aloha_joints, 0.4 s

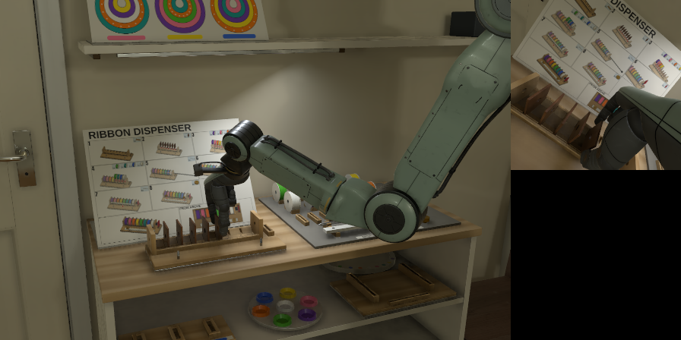R joints -22 18 95 -23 -83 37, 659 161 60, 1 0 -100, 95 -32 1, 34, tips 19 20 149, 19 92 150, 8 54 76, -13 51 67. Torso joints 672. Base. Camera -320 851 542, 74 -61 -28, -64 -77 0
[-0.379, 0.310, 1.661, -0.401, -1.450, 0.644, 0.30, 0.019, 0.020, 0.149, 0.019, 0.092, 0.150, 0.008, 0.054, 0.076, -0.013, 0.051, 0.067, 0.672, 0.000, 0.000, 0.000]

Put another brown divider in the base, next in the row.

[-0.370, 0.328, 1.731, -0.394, -1.528, 0.603, 0.32, 0.019, 0.017, 0.149, 0.019, 0.095, 0.150, 0.008, 0.053, 0.087, -0.013, 0.049, 0.077, 0.672, 0.000, 0.000, -0.001]
